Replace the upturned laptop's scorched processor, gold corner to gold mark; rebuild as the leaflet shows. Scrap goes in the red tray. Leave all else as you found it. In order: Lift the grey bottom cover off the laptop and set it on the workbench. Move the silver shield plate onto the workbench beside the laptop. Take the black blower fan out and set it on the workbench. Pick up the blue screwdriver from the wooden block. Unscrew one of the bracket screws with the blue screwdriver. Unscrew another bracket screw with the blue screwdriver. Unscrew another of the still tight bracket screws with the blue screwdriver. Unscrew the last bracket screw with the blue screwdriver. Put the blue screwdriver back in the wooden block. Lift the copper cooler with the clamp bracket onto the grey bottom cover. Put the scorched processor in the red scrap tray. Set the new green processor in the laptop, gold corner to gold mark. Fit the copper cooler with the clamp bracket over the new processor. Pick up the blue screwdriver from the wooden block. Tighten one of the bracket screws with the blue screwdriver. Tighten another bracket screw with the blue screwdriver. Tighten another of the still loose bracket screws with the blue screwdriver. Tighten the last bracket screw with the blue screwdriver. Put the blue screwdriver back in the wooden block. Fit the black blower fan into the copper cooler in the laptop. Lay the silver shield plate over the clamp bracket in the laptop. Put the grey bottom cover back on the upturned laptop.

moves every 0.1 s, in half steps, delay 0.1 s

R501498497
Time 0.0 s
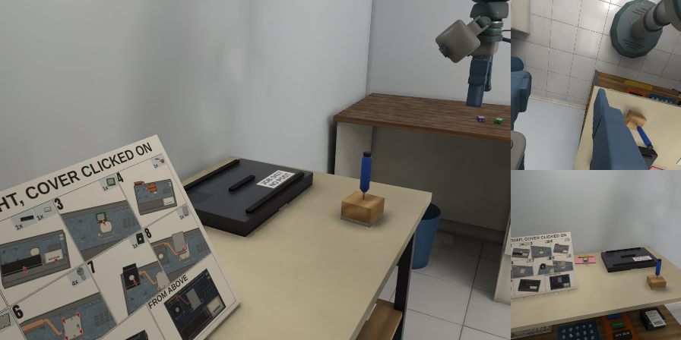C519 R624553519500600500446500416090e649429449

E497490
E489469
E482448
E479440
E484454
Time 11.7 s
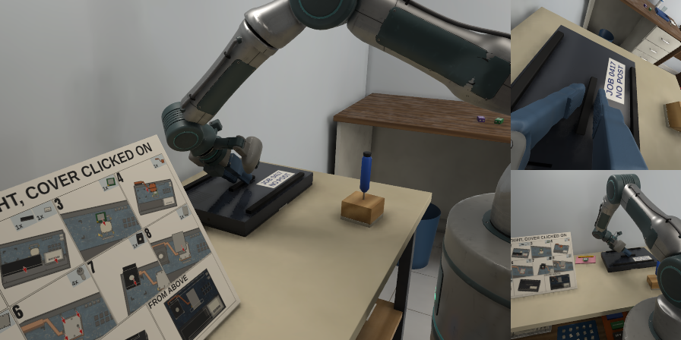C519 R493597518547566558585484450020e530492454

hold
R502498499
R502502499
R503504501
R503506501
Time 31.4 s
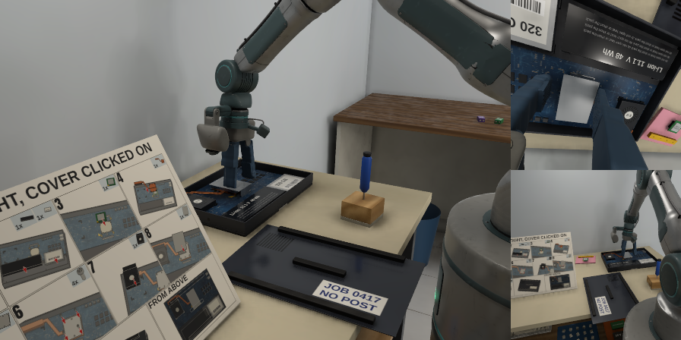C519 R484601513493599487449485415068e549481473

R504506502
hold
hold
R502498499500500500486
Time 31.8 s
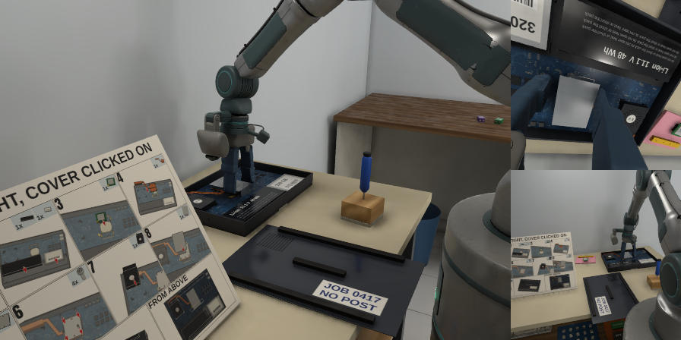C519 R484604513492599487449485415068e549482474

hold
hold
hold
hold
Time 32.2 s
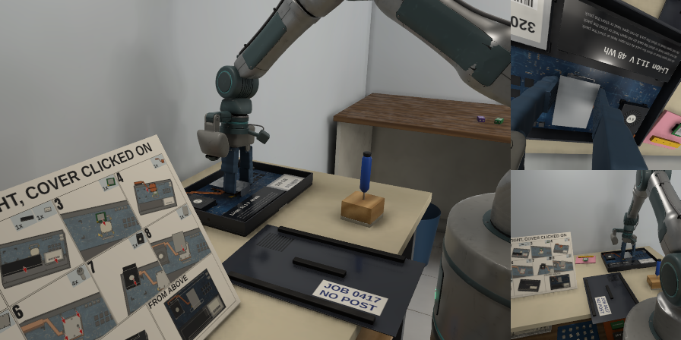C519 R484604513492599487449485415058e549482474

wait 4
R501496497
hold
R500496496
hold
hold
R501490497
R501480497
R501466497
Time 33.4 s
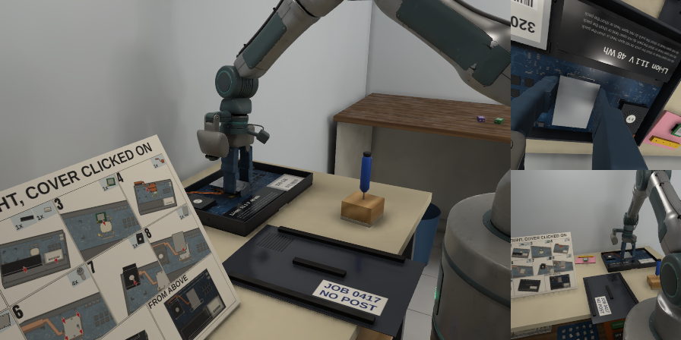C519 R484603513492599487449485415058e549482474

R503460498
R521464497
R545476494
R575486490
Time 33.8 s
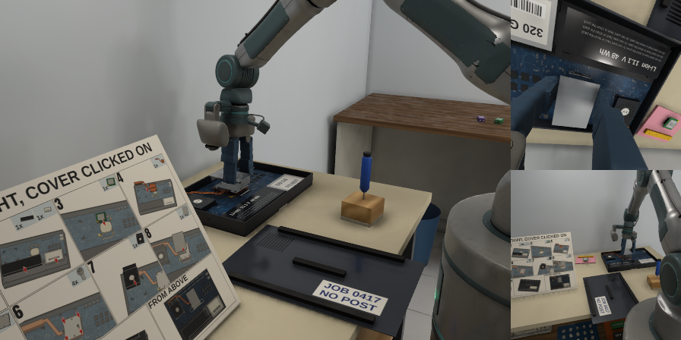C519 R485597512492599487449485415058e551478472

R595494487
R606498486
R608498486
R608496486
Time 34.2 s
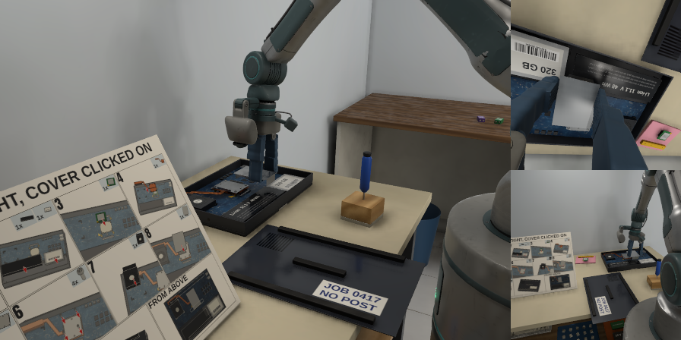C519 R502596510491599487449485415058e560468471

R608496486
R607498484
R605498484
R598500485
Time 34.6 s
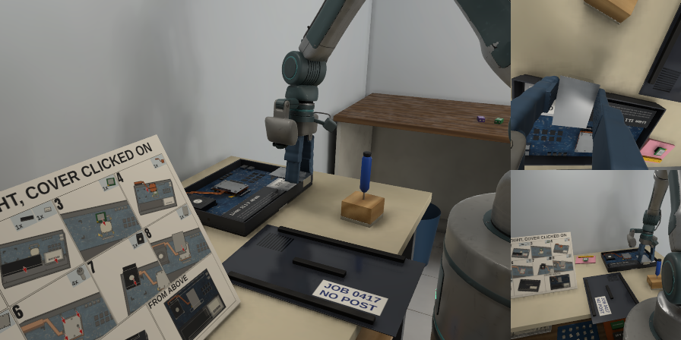C519 R523596508491599487449485415058e571460470

R586506488
R560522492
R532536495
R512544497
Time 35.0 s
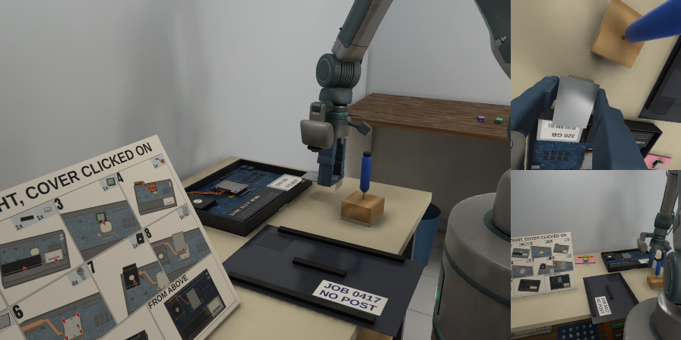C519 R540598506491599487449485415058e579456470

R505542497
R502526499
R501508497
hold
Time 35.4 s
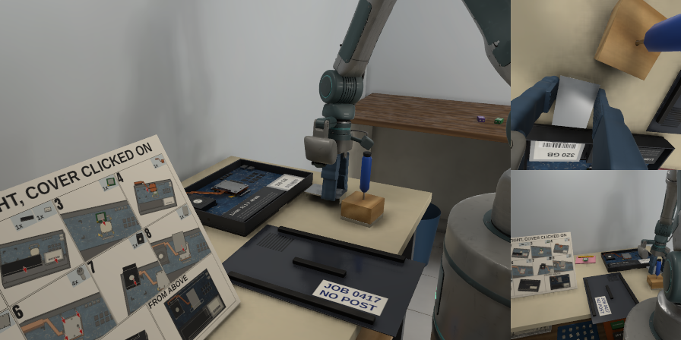C519 R542606505492599487449485415058e576461474

hold
hold
R501500497
R501504497
R501506497
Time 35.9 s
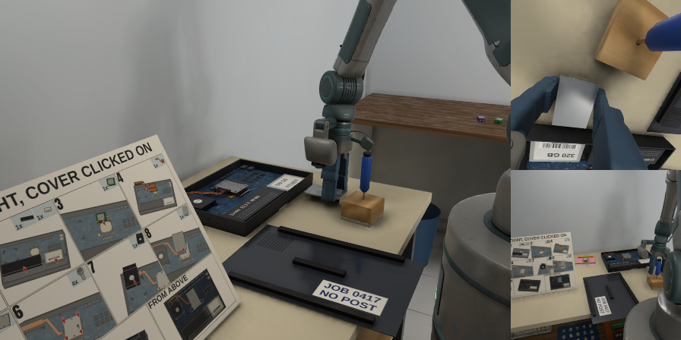C519 R542606505492599487449485415058e576461474

R501508497
R501506497
R501498497
hold
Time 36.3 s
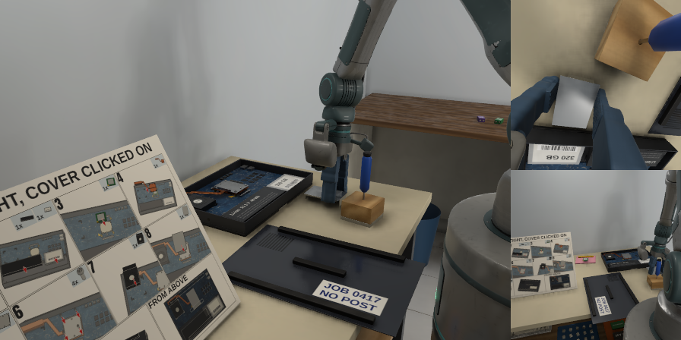C519 R542607505492599488449485415058e575461475

hold
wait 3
R502498499500500500510
R502498499500500500509
hold
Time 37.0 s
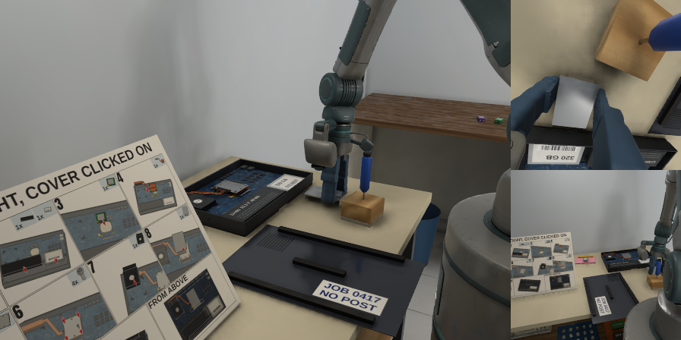C519 R542607505492599487449485415059e576461475

hold
R500496496
hold
R500496496
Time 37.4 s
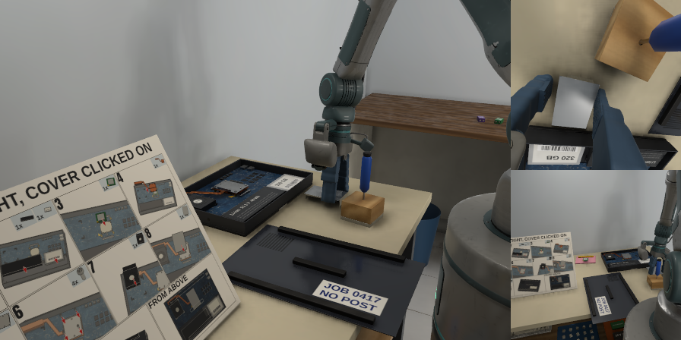C519 R542607505492599487449485415067e576461475

hold
hold
R501486497
R496476498
R484466496
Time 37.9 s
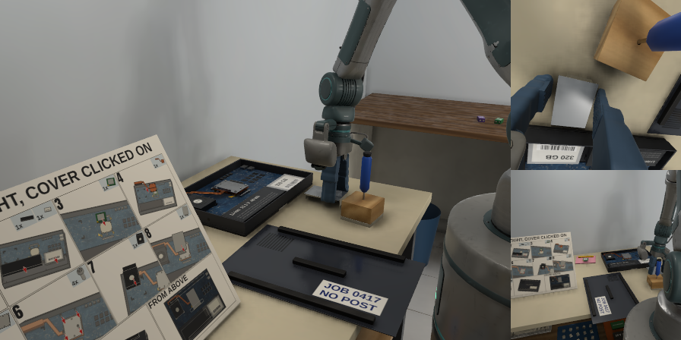C519 R542606505492599487449485415067e576461474

R462466495
R431474490502500499500
R406486487503500498500
R390492484503500498500
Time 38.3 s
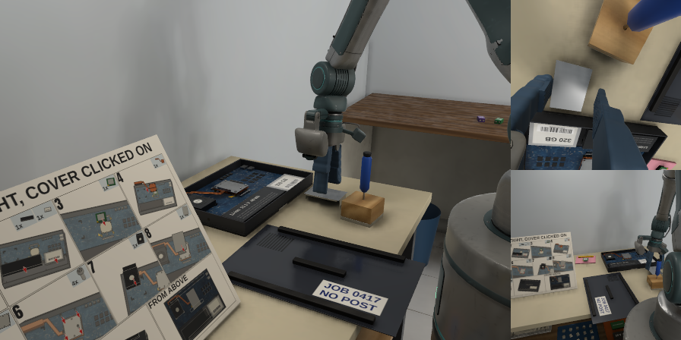C519 R534600504492599488449486415067e574459470

R389492485504500500500
R390492484
R390492484503500501500
R390492487502500499500
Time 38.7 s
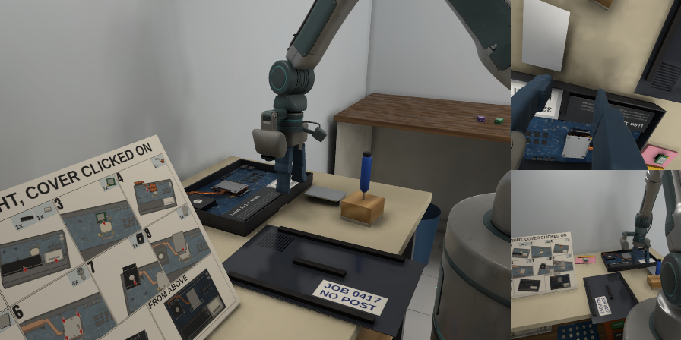C519 R512599502494599490449489415067e563463467

R390492487503500498500
R390492484
R390492484503500501500
R393492485503500501500
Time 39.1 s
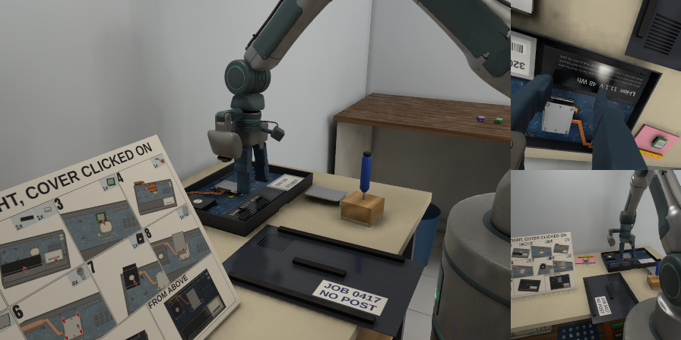C519 R490598499496600492449491415067e552471464

R398494486504500500500
R417494490
R439494492
R467494496
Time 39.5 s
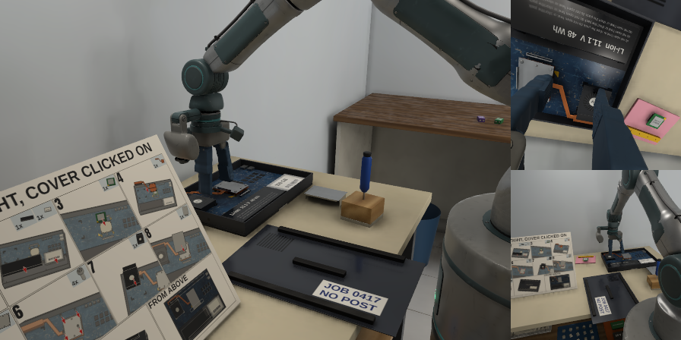C519 R469597497497600494448494415067e542481462

hold
hold
hold
hold
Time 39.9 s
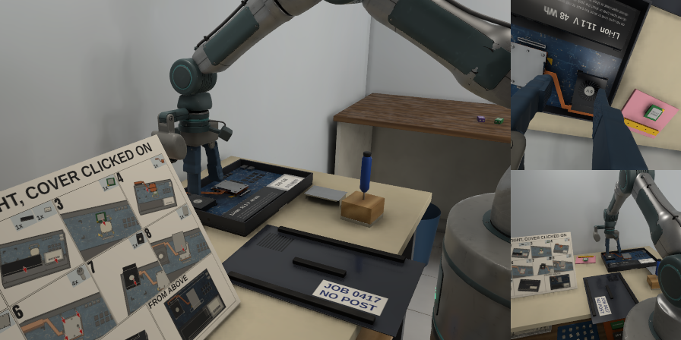C519 R465597496497600494448493415067e540483461

hold
R503498501
hold
R503498501
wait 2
R493510485
R485524472502498499500
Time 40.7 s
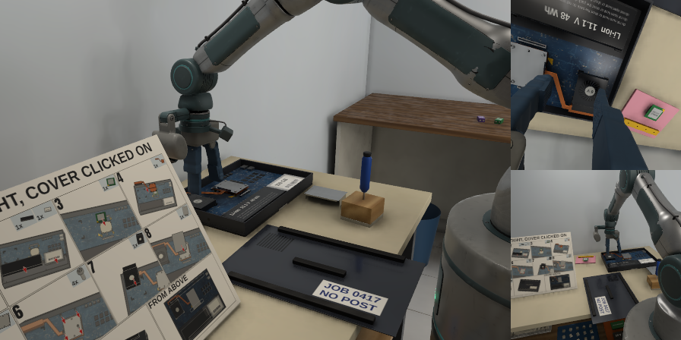C519 R465597496497600494449493415067e540483462

R484534470
R490530480
R499524494
R503518501
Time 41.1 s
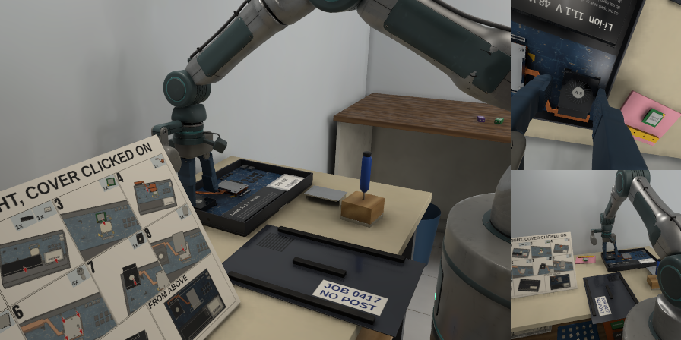C519 R462603492497600495449494414067e536486460

R503512501501500502485
R503502501
hold
hold
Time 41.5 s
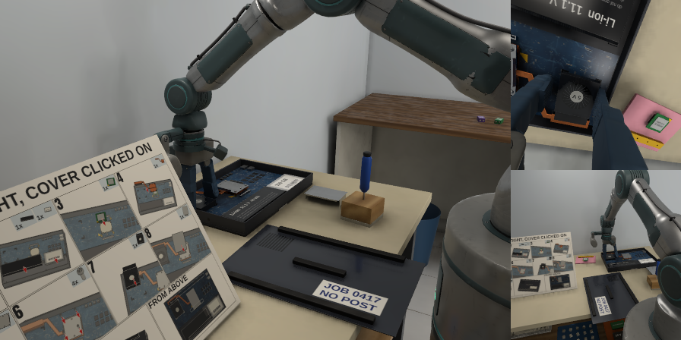C519 R462606492497600495449494414064e536488460

hold
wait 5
R502488499
R502478499
R502464499
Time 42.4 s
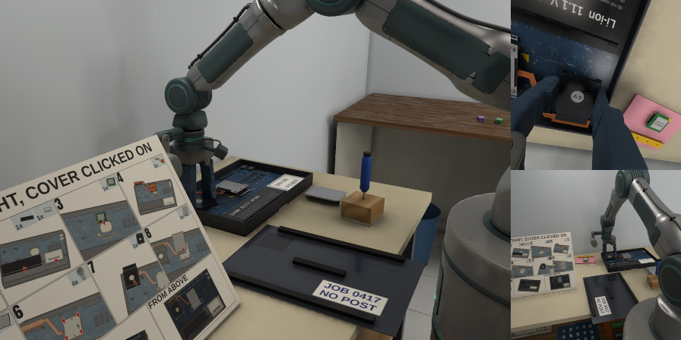C519 R463605492497600495449494414057e536487460

R506458499
R525464495
R550478491
R581488487
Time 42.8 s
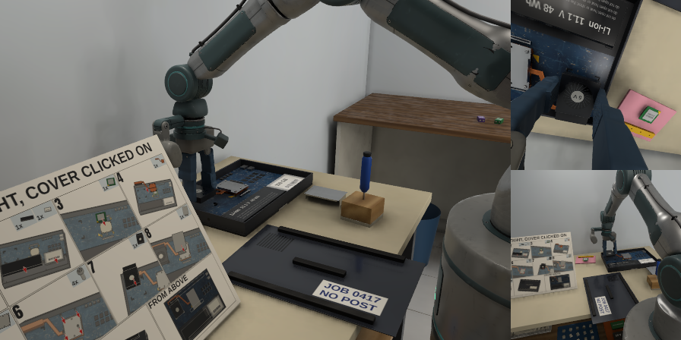C519 R464599491497600495449494414057e539483459

R600492485
R610496482499500498500
R612498480
R612498481
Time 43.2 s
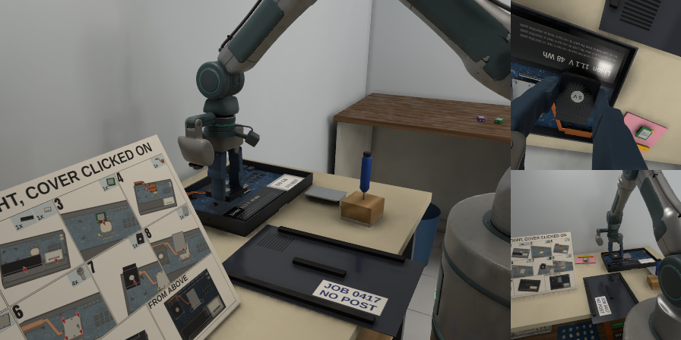C519 R482597489496600495449494414057e548471457

R612496481
R612496480
R612498481
R605500482
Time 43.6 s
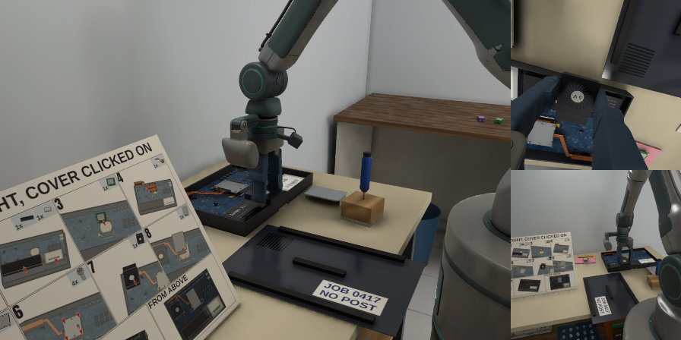C519 R504597485496600495449494414057e559460456

R595504483
R567518488
R540536493
R516548495
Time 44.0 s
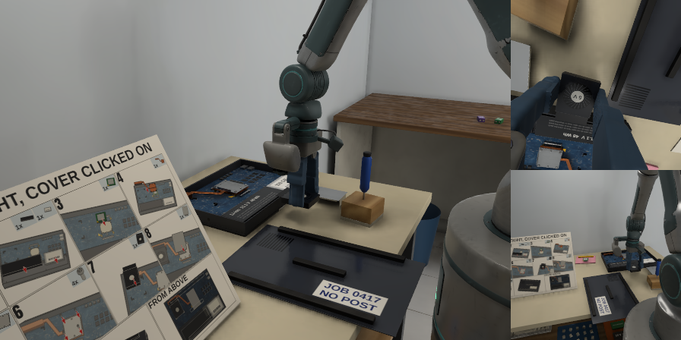C519 R522599482496600495449494414057e567455455

R506544499
R503526498
R502508499
hold
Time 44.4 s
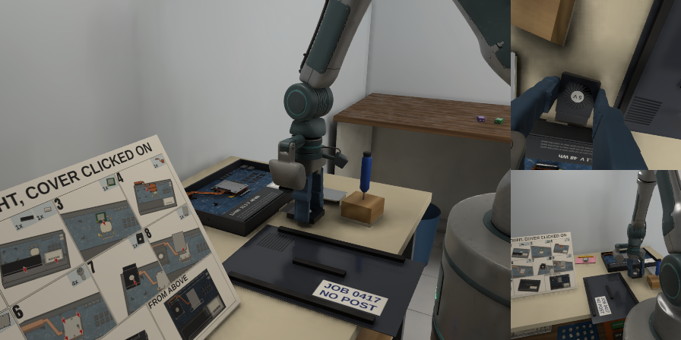C519 R524608481497600495449494414057e563459459

hold
hold
R502498499
R502502499
R502506499
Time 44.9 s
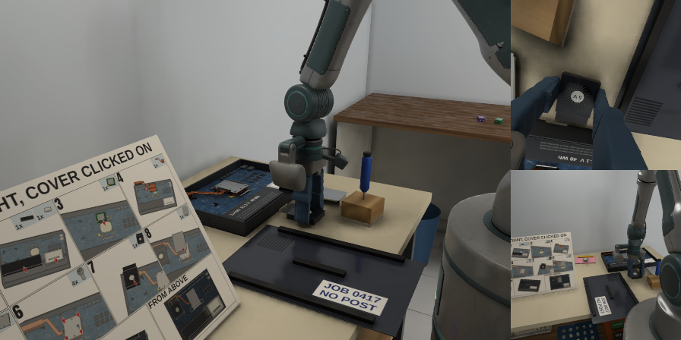C519 R524608481497600495449494414057e563459459

R502508499501500502500
R502508499
R502498499500500500500
hold
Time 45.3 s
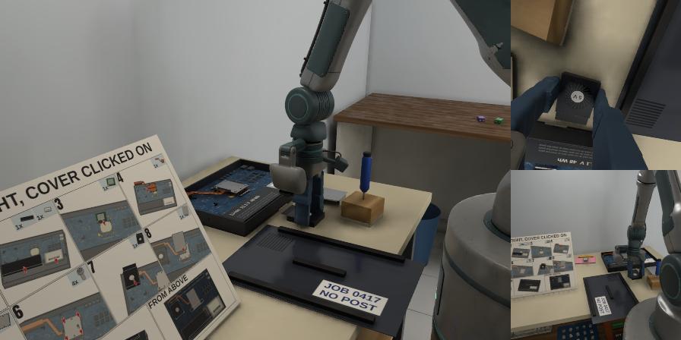C519 R524609481497600496449495414057e562460459

hold
hold
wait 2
R501498497500500500510
R501498497500500500508
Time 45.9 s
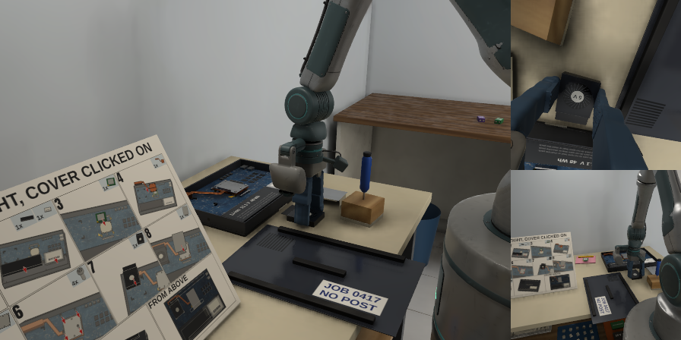C519 R524609482497600495449494414057e562460459

hold
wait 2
R502496499
R501496497
hold
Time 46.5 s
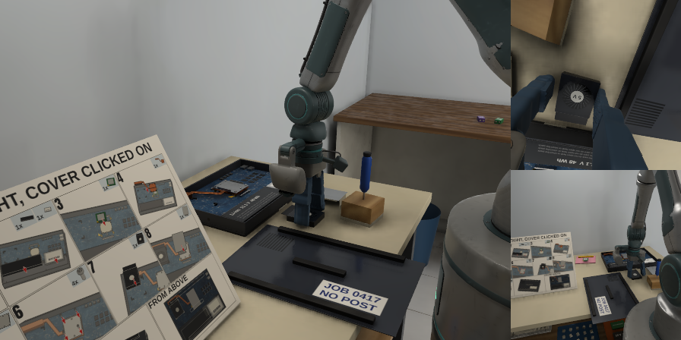C519 R524609481497600495449494414065e562460459

hold
hold
R502486499
R502472499
R502452499
